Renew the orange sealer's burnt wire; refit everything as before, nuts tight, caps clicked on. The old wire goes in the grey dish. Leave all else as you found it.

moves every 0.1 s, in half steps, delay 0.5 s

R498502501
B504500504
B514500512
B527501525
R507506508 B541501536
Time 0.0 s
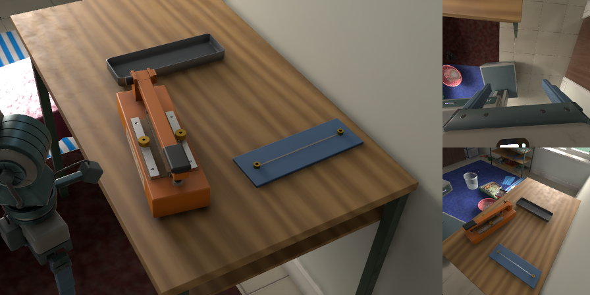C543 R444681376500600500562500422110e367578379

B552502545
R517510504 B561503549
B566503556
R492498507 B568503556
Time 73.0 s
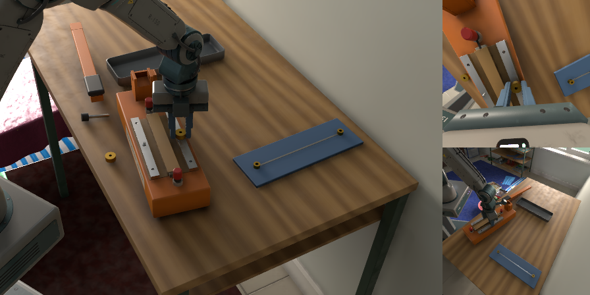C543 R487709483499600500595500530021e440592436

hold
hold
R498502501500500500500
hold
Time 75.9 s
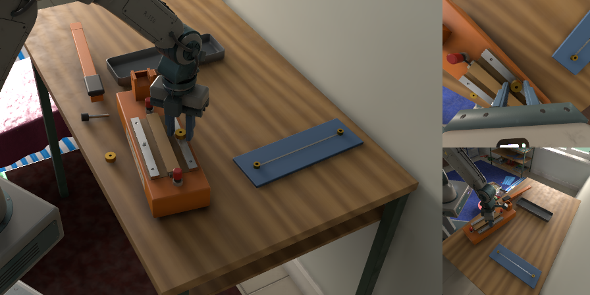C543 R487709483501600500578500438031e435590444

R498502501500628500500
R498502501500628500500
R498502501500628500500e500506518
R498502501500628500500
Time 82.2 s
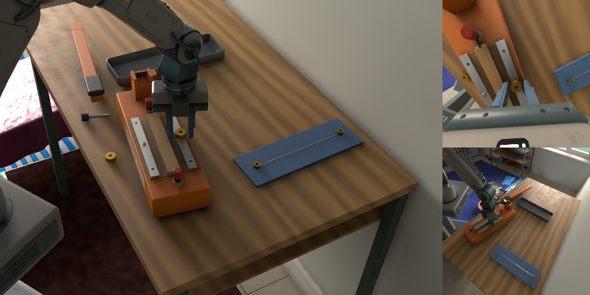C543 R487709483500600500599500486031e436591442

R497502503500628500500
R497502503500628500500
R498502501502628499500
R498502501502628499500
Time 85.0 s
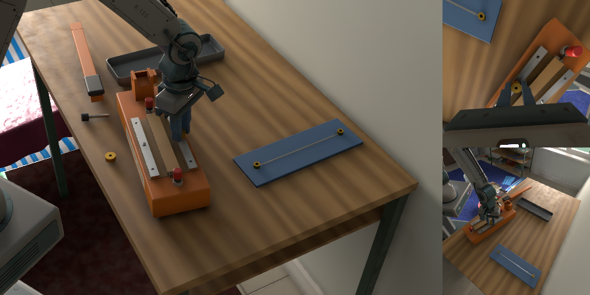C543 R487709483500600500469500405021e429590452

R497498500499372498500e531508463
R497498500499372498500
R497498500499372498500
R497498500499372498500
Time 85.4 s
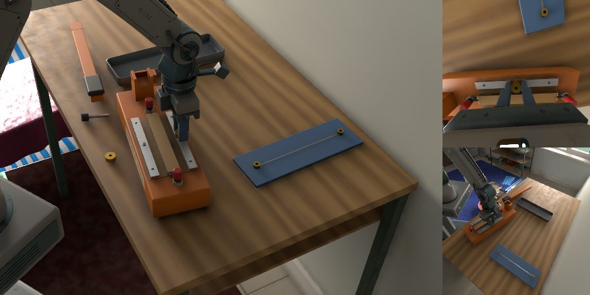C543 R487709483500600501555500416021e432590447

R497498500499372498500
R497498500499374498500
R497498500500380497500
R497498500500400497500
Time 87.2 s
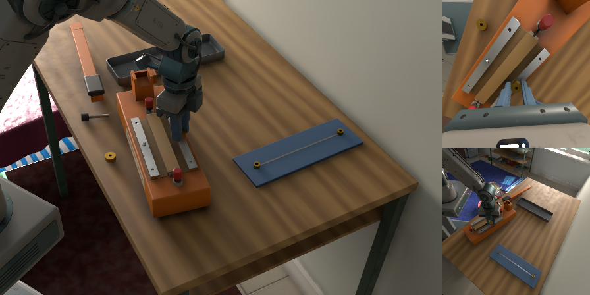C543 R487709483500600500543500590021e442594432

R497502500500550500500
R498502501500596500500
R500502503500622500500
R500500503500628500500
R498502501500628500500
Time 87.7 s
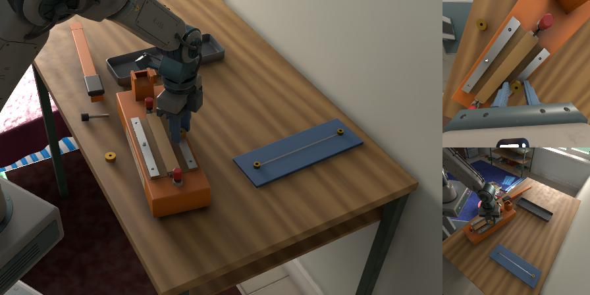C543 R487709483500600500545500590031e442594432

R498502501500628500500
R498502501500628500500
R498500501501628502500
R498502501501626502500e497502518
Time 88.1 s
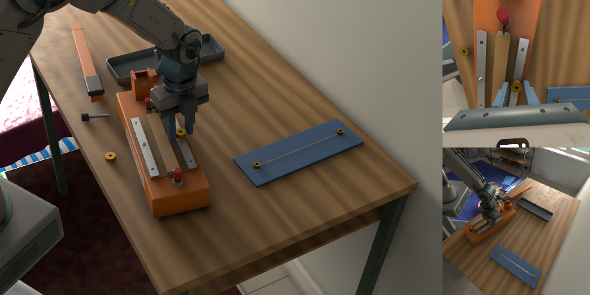C543 R487709483500600500597500524031e438591438

R498502501500626500500
R498502501500628500500
R497502503500628500500
R498502501500628500500
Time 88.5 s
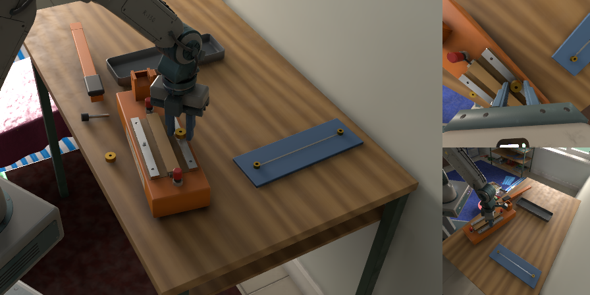C543 R487709483500600500579500439031e434590445

R498502501500626500500
R498502501500626500500e500506518
R498502501500628500500
R498502501502628499500
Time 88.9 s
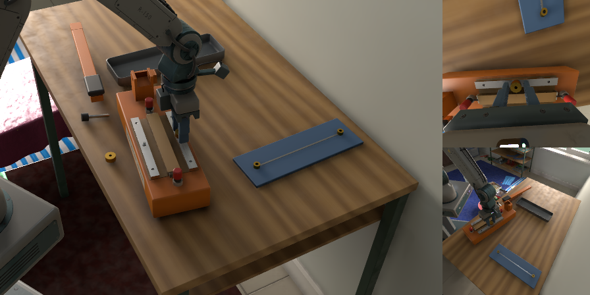C543 R487709483500600500513500401031e431590450

R497502503502628499500
R497502503503628500500
R498502501501624502500
R498502501500604500500
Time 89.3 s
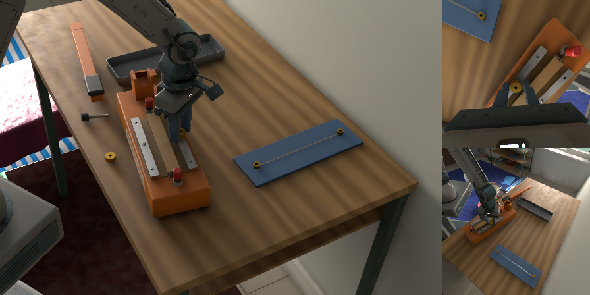C543 R487709483500600500424500436031e428590455

R498502501500580500469
R498502501500546500500
hold
hold
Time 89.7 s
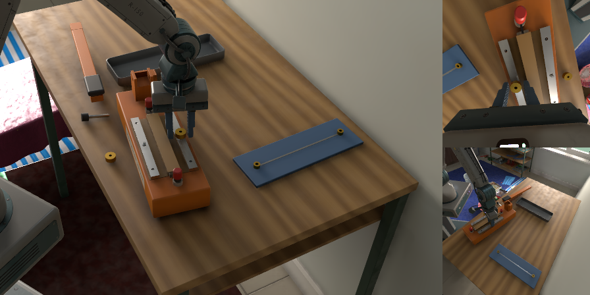C543 R487709483500600501401500517031e424590461

R498502501500490500500
R498500501499450498500
R498500501499404498500e528500471
R498500501499378498500
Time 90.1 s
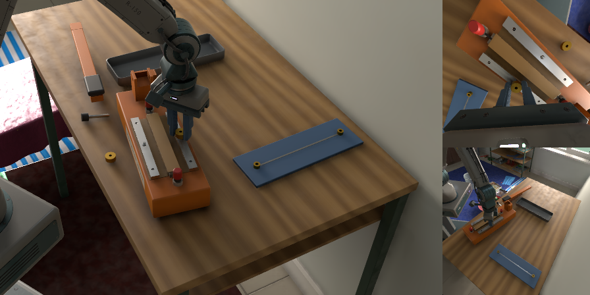C543 R487709483500600500410500544022e423591464

R498500501500374500500
R498500501499372498500
R498500501499372498500
R498500501499372498500
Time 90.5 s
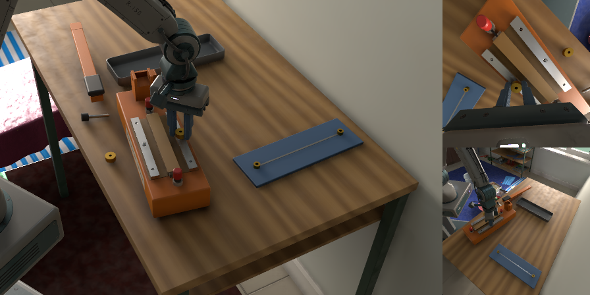C543 R487709483500600500400500501022e424590461

R497500500498374501500
R497500500497372500500
R497500500499372498500
R497500500499372498500
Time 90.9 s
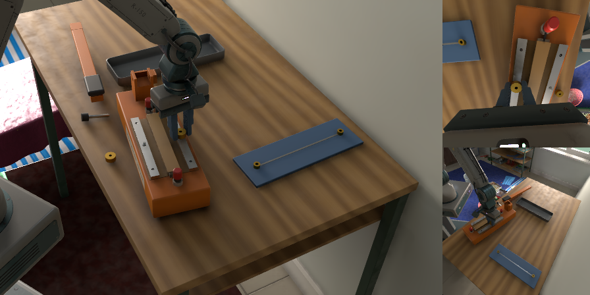C543 R487709483501600500436501423022e427590455

R497498500497374500500e530508464
R497498500497372500500
R497498500498372501500
R497498500499372498500
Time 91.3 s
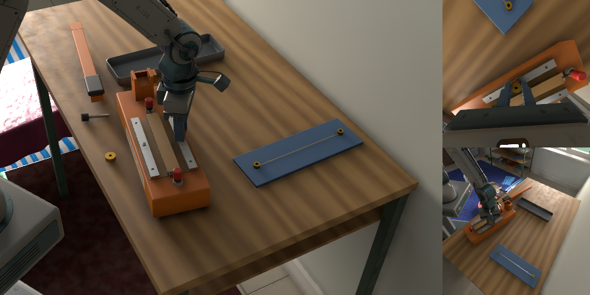C543 R487709483501600501509500400022e430589450

R497498500499372498500
R497498500499372498500
R497498500499374498500
R498498501499374498500
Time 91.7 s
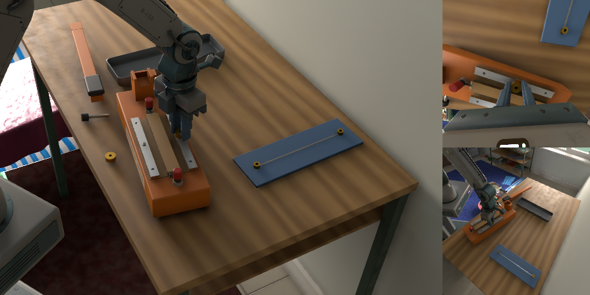C543 R487709483500600500583500445022e434590444

R498498501499376498500e533516458
R498498501499394498500
R498496501499420498500
R497496500499454498500
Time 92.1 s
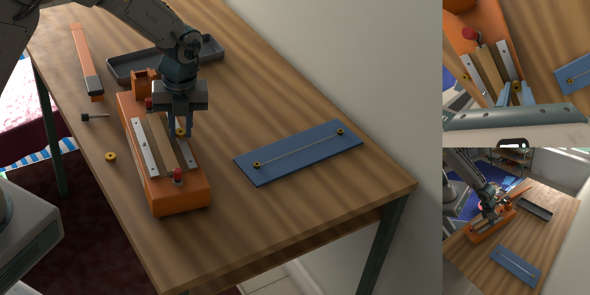C543 R487709483500600500595500530021e437591439

hold
hold
hold
R497502500500500500500
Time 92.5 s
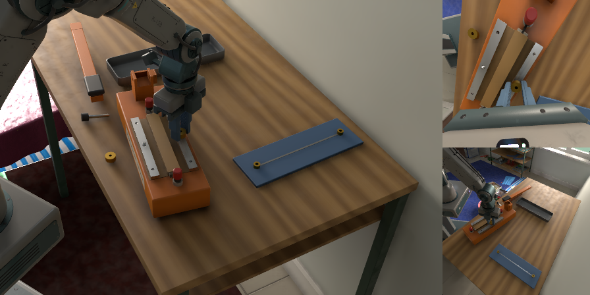C543 R487709483500600500550500586021e441593433

hold
hold
hold
R497502500500500500510
hold
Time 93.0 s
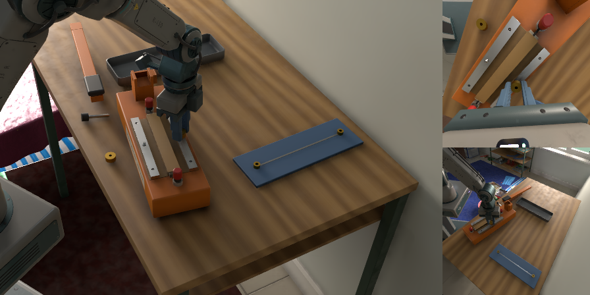C543 R487709483501600500543500590021e442593432

hold
hold
R498502501500518500500
R498502501500562500500
R498502504500602500500
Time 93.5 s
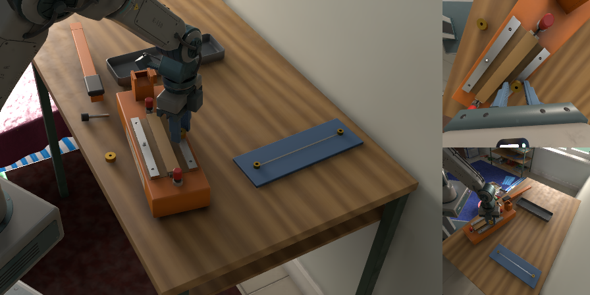C543 R487708483500600500543500590031e442593432

R498500504500618500500
R498502501500620500500
R498502501500622500500
R497502503501622502500
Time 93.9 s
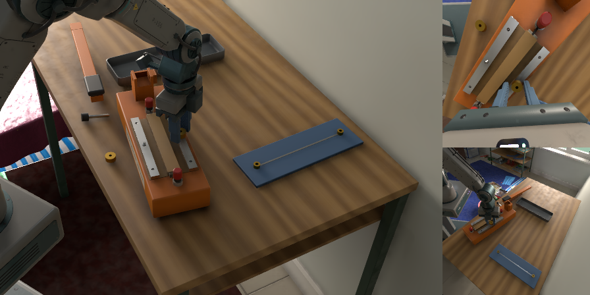C543 R487709482500600500566500575031e441593434

R498502501501622502500
R500502500500620500500
R498502501500620500500e497502518
R497502503500612500500
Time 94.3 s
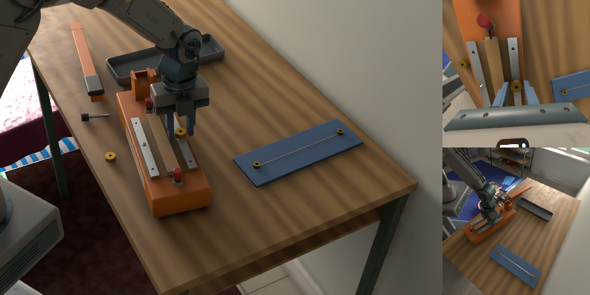C543 R487709483501600500599499511031e436591440

R498502501500594500500
R500502503500566500469
R498502501500534500500
hold
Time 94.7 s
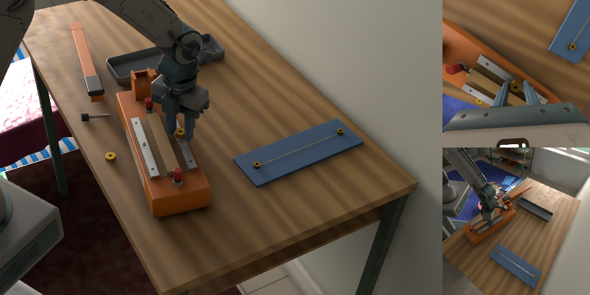C543 R487708483501600500574500433031e433590446

R497502500500502500500
R497502500500482500500
R497500500500436500500
R497500500500394500500
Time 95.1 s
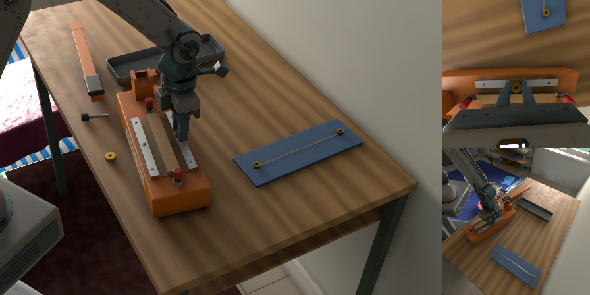C543 R487709483500600500534500406022e431590449

R497500500499374498500
R497500500499370498500
R497500500499370498500e530510461
R497498500499372498500
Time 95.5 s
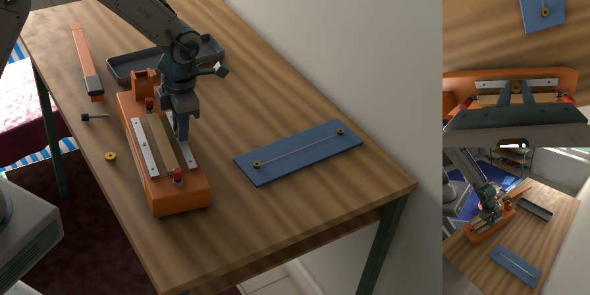C543 R487709483500600500557500418021e432590448

R497498500499372498500
R498498501499372498500
R498498501499370498500
R498498501500378497500
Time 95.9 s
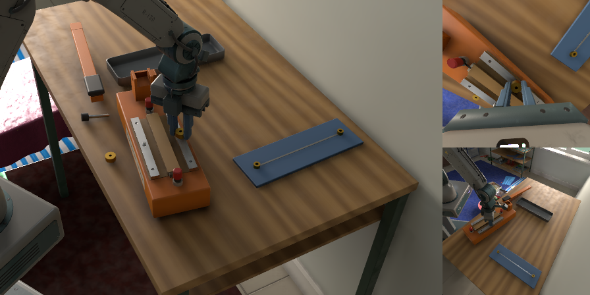C543 R487708483500600501598500482021e435590442

R498496501500400497500
R497500500499430498500
R498502501500464500500
hold
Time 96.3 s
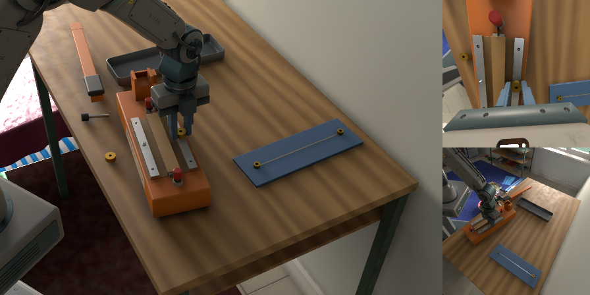C543 R487708483500600500568500573021e440592436

hold
R497494503e509506487
R498484501499502498500
R501470502499508498500
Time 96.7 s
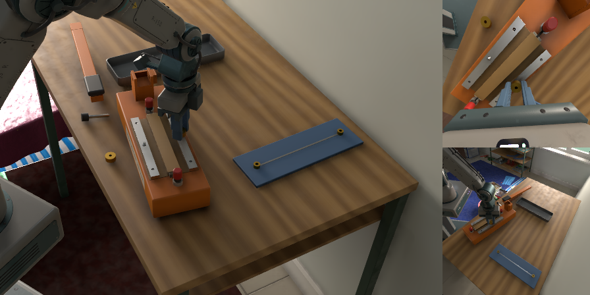C543 R487708483500600500532500595021e442593432

R504466505500512500500
R518482511500516500500
R534506515500522500500
R553530525498530501500
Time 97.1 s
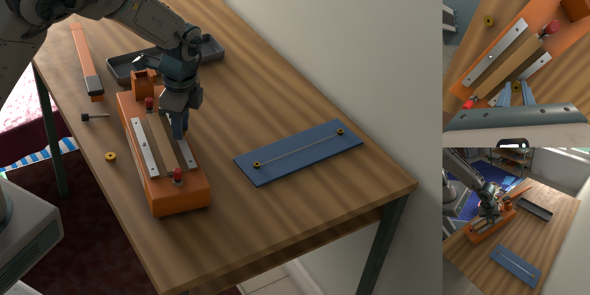C543 R487706483501600500533500594021e441593431

R565546529500538500500
R558562527500542500500
R541574517502542499500
R521574509502534499500
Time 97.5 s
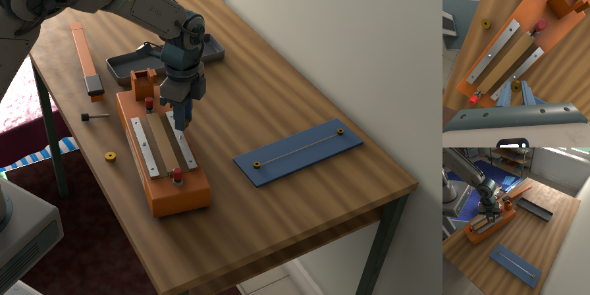C543 R491702484501600500543500590021e441593432

R507566505502524499500
R500550503499514498500
R497538503
R496528501500502500500
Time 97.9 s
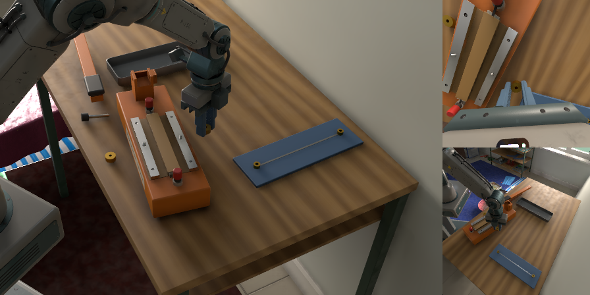C543 R502714489500600500566500575021e452602439

R497520500
hold
R498506501
R498504501
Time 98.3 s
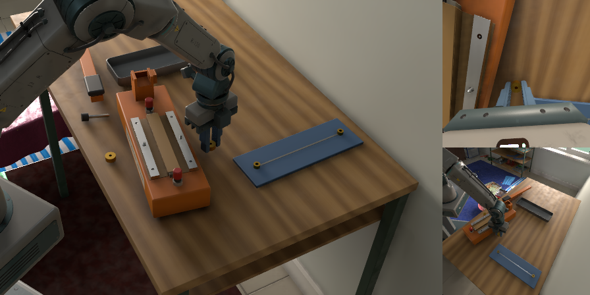C543 R503725489500600500575500567021e457607443

hold
hold
R498504501500500500514
hold
hold
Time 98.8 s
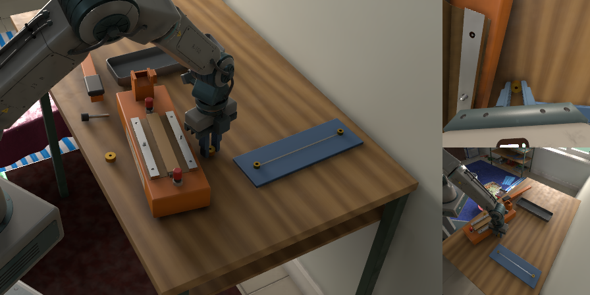C543 R503727489500600500575500567021e458608443

hold
hold
hold
R498492501
R498480501499500498491
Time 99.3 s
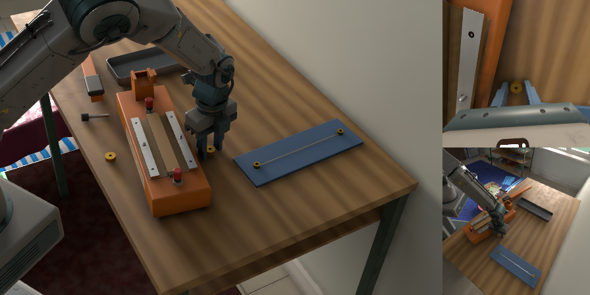C543 R503727489500600500575500566035e458608443

R498460501499504498500
R496444501500510500500
R486426496500518500500
R471418491500526500500
R453420485500530500500
R443428480500530500500
R445442479500526500500
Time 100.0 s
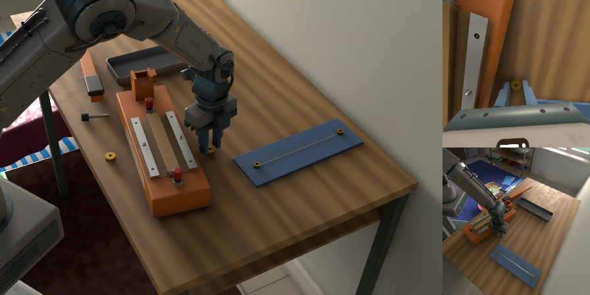C543 R504721489501600500576499565026e454604442

R453456482500522503500
R464476489500518503500
R475494493498514501500
R486518496500512500500
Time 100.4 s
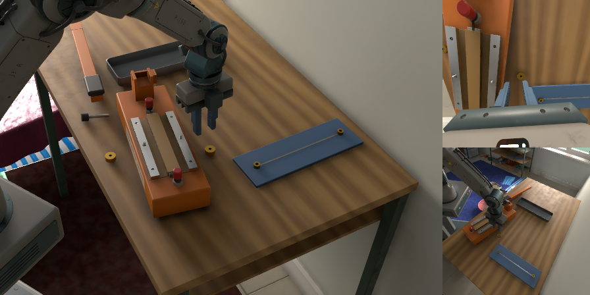C543 R497705487501600500586499551026e441593439

R494536500500510500500
R498538501e534518494
R497528503
hold
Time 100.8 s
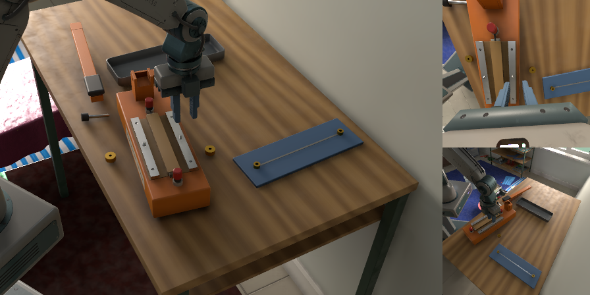C543 R488697483501600500593499537026e431588437

R498506501
hold
hold
hold
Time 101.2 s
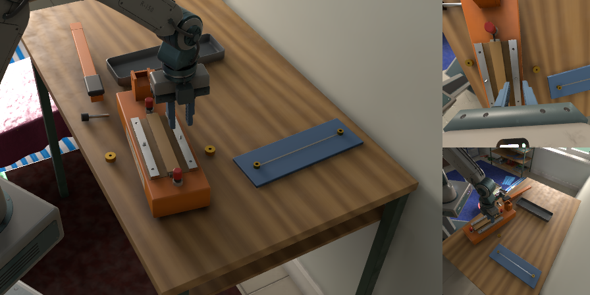C543 R487703483500600500595500532026e435589437

R497502503
hold
hold
hold
R498512501
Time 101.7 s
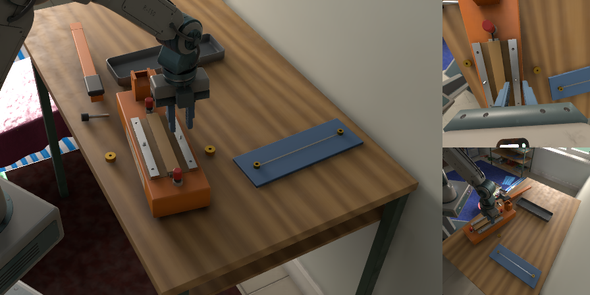C543 R487704483501600500595499532026e435590437

R498522501
R498534501
R497540503
R496536501
R498526501500502500500
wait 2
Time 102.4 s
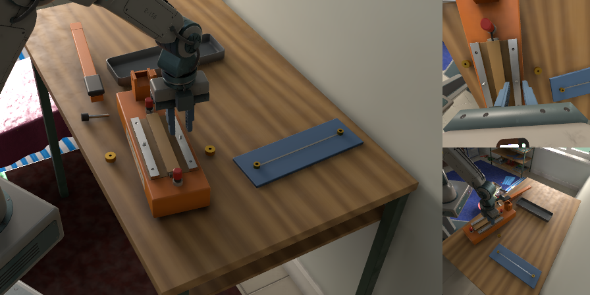C543 R487707483501600500595499532026e437591438

R498502501
R498502501500500500474
hold
hold
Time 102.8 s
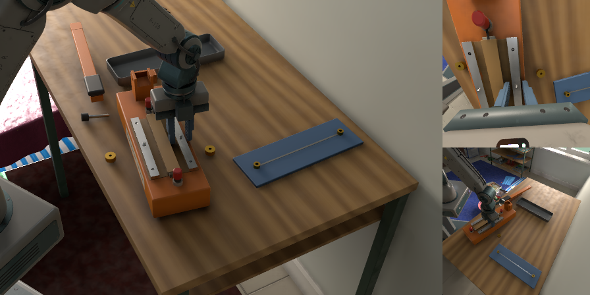C543 R487712483500600500595500531026e440593439

hold
hold
hold
R497494503
R497484503
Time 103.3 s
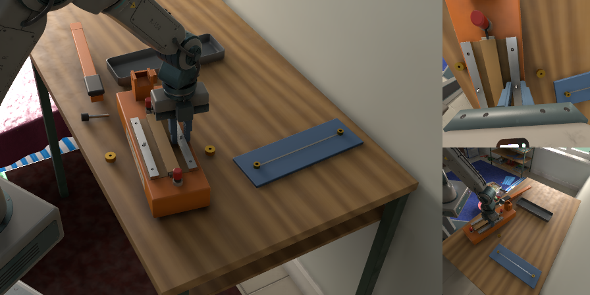C543 R487712483500600500595500531017e440593439

R498476501
R500472500
R503468497
R508468493
R523482480
R542500466
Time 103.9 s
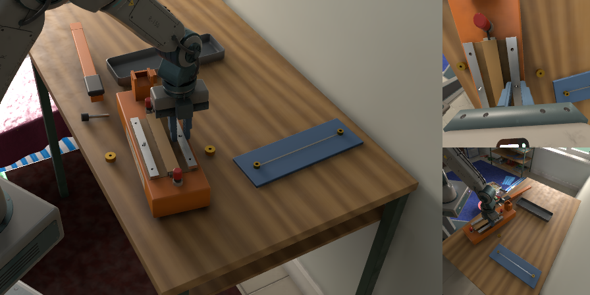C543 R487709483500600500595500531017e438592439

R565518447
R581524432
R586528425
R585530430
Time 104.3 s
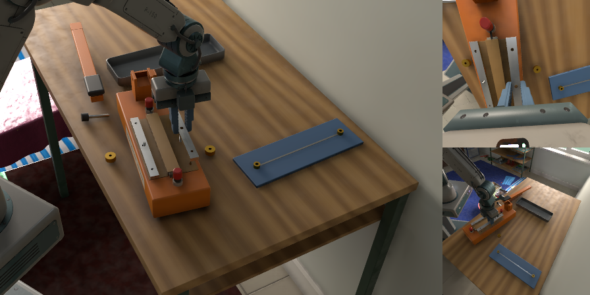C543 R489703481500600500595500531017e436590437

R566542445
R547554462
R523566480
R508568493
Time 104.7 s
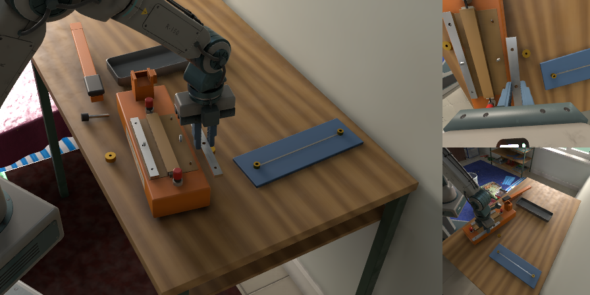C543 R504707469500600500595500531017e444595431

R498558501
R497542503
R497526503
R497520503
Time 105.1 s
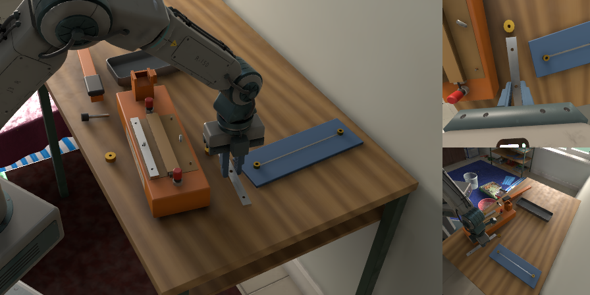C543 R515719459500600500595500531017e453602428

R498512501
hold
hold
R498502501
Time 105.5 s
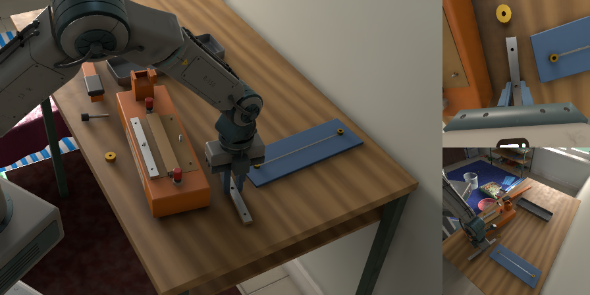C543 R515726459500600500595500531017e458607430

hold
hold
hold
hold
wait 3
